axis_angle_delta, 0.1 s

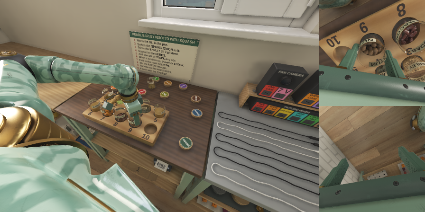R 29 -605 729, 0 -1 -100, -1 100 -1, 110. L 342 356 897, 0 -1 -100, 35 94 -1, 55. Base. Head 40 45. Camera 155 52 1311, 54 45 -71, 64 -77 0

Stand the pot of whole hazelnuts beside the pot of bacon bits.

right position: 0.0 0.0 0.0
left position: 0.0 0.1 -0.4; rotation: 0.10 -0.98 0.14 0.1; gripper: 4.0
base: 0.0 0.0 0.0
